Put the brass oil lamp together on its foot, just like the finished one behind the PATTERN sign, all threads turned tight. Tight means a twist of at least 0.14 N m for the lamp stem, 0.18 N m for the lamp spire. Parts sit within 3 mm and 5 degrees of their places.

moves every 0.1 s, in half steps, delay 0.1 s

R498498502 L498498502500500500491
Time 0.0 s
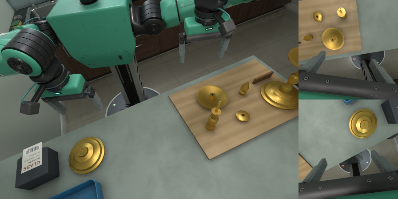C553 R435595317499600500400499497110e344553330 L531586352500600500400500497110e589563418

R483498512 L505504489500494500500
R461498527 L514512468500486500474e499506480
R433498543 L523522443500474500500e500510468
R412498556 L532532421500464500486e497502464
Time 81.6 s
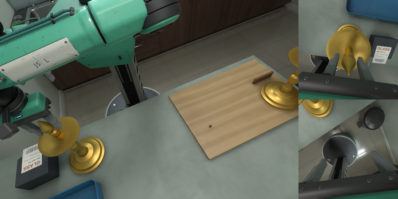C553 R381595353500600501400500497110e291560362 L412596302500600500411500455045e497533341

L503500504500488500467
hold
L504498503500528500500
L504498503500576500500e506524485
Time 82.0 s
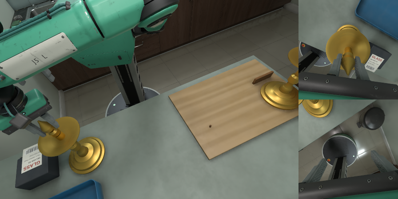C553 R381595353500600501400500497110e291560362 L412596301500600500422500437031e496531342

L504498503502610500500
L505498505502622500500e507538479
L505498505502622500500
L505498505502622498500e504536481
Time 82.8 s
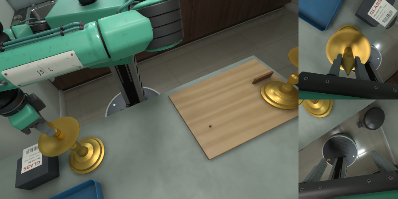C553 R381595353500600500400500497110e291560362 L411596301499600500437500578031e500544335

L506498503500624498500
L506498503500622498500e496528488
L506498503500622498500
L506498503500624498500e497524490
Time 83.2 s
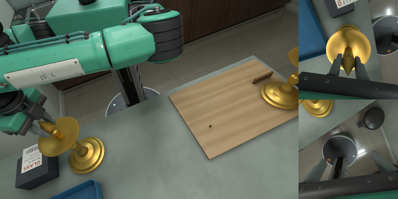C553 R381595353500600500400500497110e291560362 L411596302499600500521500598031e500550333

L506498501500622498500
L506498501500622498500e495522493
L506496501500624498500
L504496501500624498500e493522493
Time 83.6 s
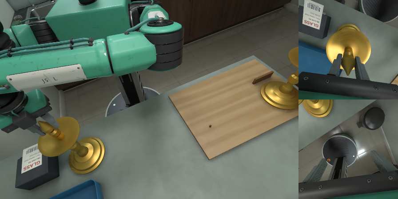C553 R381595354500600500400500497110e291560362 L412596302499600500589501545031e500554331

L504496501500622498500
L504496501500620498500e495516495
L504496499499620496500
L502496502499620496500
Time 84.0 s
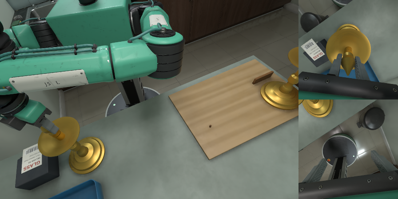C553 R381595353500600500400500497110e291560362 L412596302499600500591501458031e500559330

L502496502500594498500e492508497
L502496502498546498500
hold
hold
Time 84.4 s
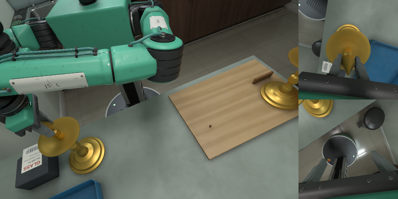C553 R381595353500600501400500497110e291560362 L412596302499600501548501412031e499561329

hold
hold
L502496502498500498514
hold
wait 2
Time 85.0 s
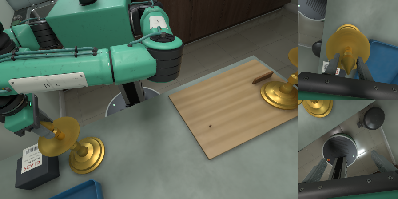C553 R381595353500600500400500497110e291560362 L412596302500600500547500412045e499561329

L502500502500474500500
L502500502500426502500
L502498502498392502500e500490502
L503498504498382500500
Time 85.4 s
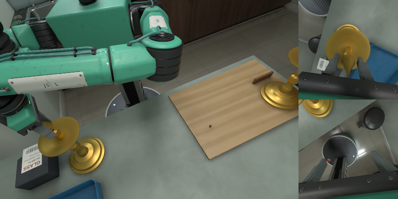C553 R381595353500600500400500497110e291560362 L412596301500600500567500426045e499560329

L503498504500380500500e499482504
L502498502500380502500
L502498502498380500500e499480506
L503498504498380500500
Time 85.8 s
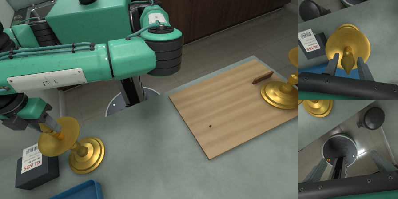C553 R381595353500600500400500497110e291560362 L412596301500600500600500505045e500557330

L503498504500380502500e499480506
L502498502500380502500
L502498502500380500500e497476508
L502498502498380500500
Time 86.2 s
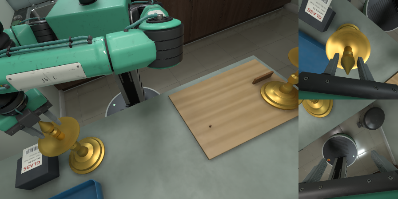C553 R381595353500600500400500497110e291560362 L412596302500600500568500573045e500552332

L502496502498380500500
L503498504500380502500e497478508
L502498502500382502500
L503498504500380500500e495474511
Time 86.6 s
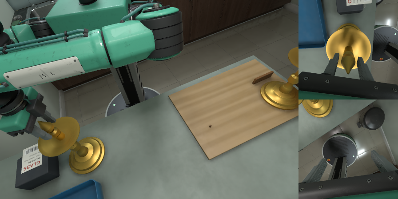C553 R381595353500600500400500497110e291560362 L412596301500600500474500597045e500547334

L503498504498380500500
L502498502498380500500e494472513
L502500502500380502500
L502498502500380502500e490470515
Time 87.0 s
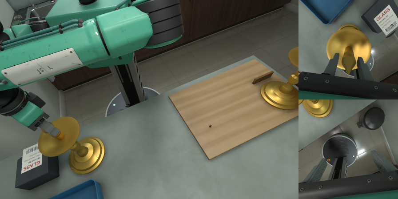C553 R381595353500600500400500497110e291560362 L412596302500600500409500541045e499540336

L502498502498380500500
L503496504498380500500
L503498504500408500460e492478513
L504498501500454500460
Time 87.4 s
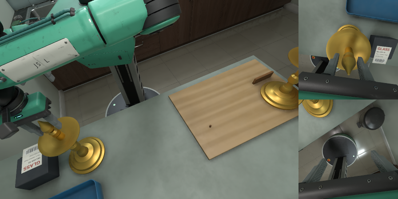C553 R381595353500600500400500497110e291560362 L412596302500600500410500455045e497534340

L504498501500488500464
hold
L504498503500528500500
L504498503500574500500e506524485
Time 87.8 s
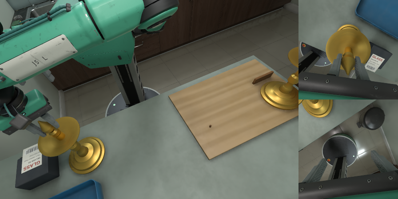C553 R381595353500600501400500497110e291560362 L412596301500600500422500438031e497532341

L504498503500610500500
L504498503500620500500e510536481
L504498503502622500500
L504498503502622500500e504536483
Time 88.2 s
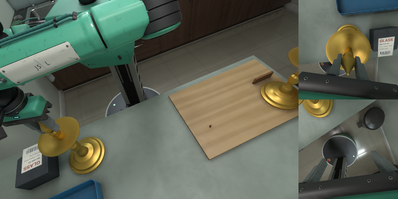C553 R381595353500600501400500497110e291560362 L412596301500600499400500501031e498537338

L504496503502624500500
L504496503502622500500e502534484
L504496503502622500500
L504496503502622500500e500530488
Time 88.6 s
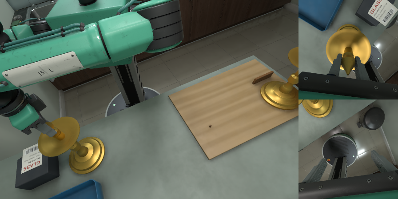C553 R381595353500600500400500497110e291560362 L412596301500600500438500578031e500544335

L504496503502622498500
L504496503502624498500e499526490
L504496503502624500500
L504496503502622500500e497526490
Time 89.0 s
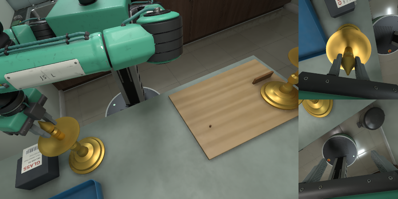C553 R381595353500600500400500497110e291560362 L412596301500600500522500598031e500550333

L504496503502622498500
L504496503502620498500e493524491
L504496503502620498500
L504496501500622498500e493520493
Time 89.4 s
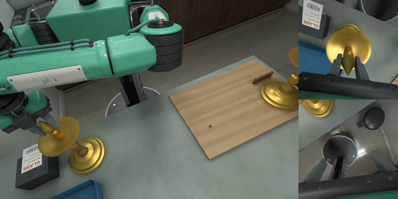C553 R381595353500600500400500497110e291560362 L412597302499600500590501545031e500555331

L504496501500620498500
L504496501500622498500e493516495
L502496502500620498500
L502496502500620498500e491514495
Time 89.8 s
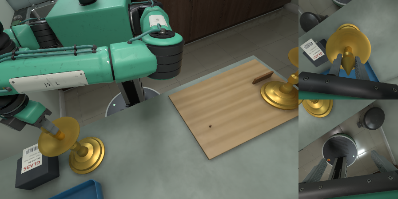C553 R381595353500600500400500497110e291560362 L412597302499600500591501458031e500559330

L502496502500594498500
L502496502500546498500
hold
hold
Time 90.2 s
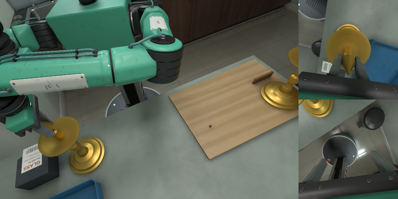C553 R381595353500600500400500497110e291560362 L412597302500600500547500412031e499562329

L502496502498500500514
hold
hold
L503498504
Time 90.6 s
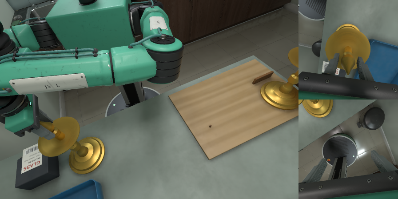C553 R381595353500600500400500497110e291560362 L412596301500600500546500411045e499562329

L503498504500492500500
L503498504500450500500
L502498502500406500500e496488503
L502498502500386500500
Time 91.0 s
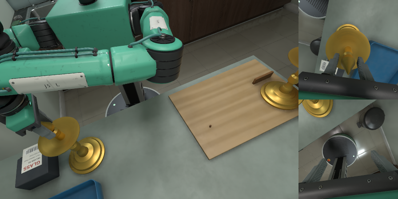C553 R381595353500600500400500497110e291560362 L412596302500600500559500420045e499561329

L503498504498380500500e503482506
L503498504498380502500
L502498502498380502500e503482506
L502498502500380500500
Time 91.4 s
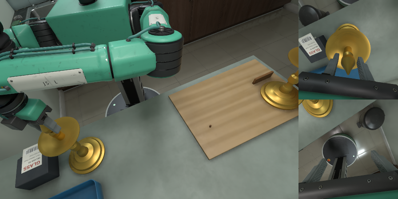C553 R381595353500600500400500497110e291560362 L412596302500600500600500493045e500558330

L502498502500380500500e499480506
L502500502500380500500
L503498504498380500500e499478508
L503498504498380502500
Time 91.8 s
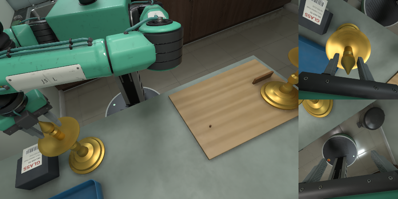C553 R381595353500600500400500497110e291560362 L412596301500600500568500573045e500553331

L502498502498380502500e499476508
L502498502500380502500
L503498504500380500500e495476509
L504498501500380500500
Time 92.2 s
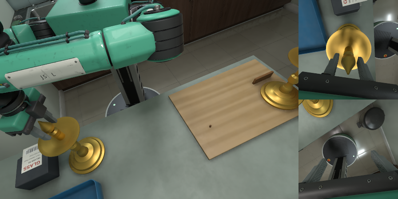C553 R381595353500600500400500497110e291560362 L412596302500600500486500599045e500548333

L502498502500380500500e495476511
L502498502498380502500
L503498504498380500500e494470515
L503498504500380500500
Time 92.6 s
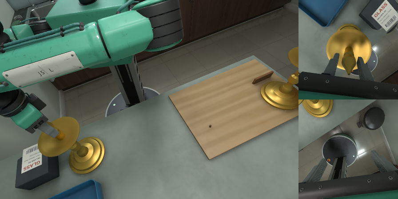C553 R381595353500600501400500497110e291560362 L412596301500600500414500551045e499542336

L502498502500380500500e490470515
L502498502498380502500
L502496502498388502460e490468517
L504498503500430500460
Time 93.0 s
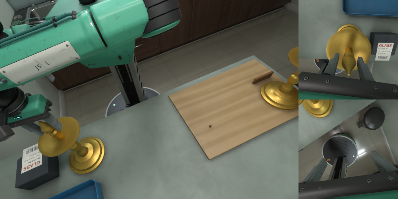C553 R381595353500600500400500497110e291560362 L412596301500600500403500476045e498535339

L503498504500474500460
L504498503
L504498503500510500500
L504498503500550500500
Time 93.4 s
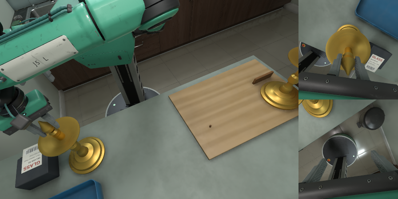C553 R381595353500600501400500497110e291560362 L412596301500600500422500438031e497532341

L504498503500596500500e508530483
L504498503500618500500
L505498505502622500500e507540479
L505498505502624500500
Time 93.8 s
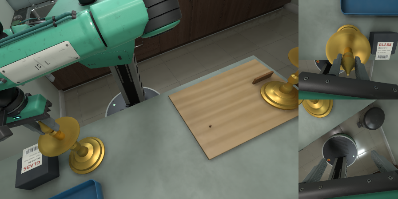C553 R381595353500600501400500497110e291560362 L412596301500600500402500479031e498537338

L505498505502624500500e502534484
L505498505502622498500
L505498505502622498500e500532486
L506498503502622498500
